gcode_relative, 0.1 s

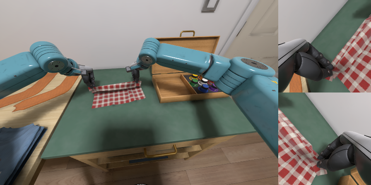R 653 -45 70, 0 0 -100, 96 27 0, 0, tips 15 40 125, 21 52 126, 4 51 125. L 632 192 78, 1 0 -100, -99 15 -1, 0, tips 14 -37 125, 23 -47 125, 5 -48 125. Base. Head -7 45. Camera 227 -10 394, 71 -9 -70, -12 -99 0

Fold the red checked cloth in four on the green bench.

T1 G91 G1 X-8.3 Y-1.1 Z-4.4 A-0.2 B0.1 C0.7 S0.5
T2 G91 G1 X-12.0 Y-1.6 Z-5.7 A0.1 B0.0 C0.7 S0.0
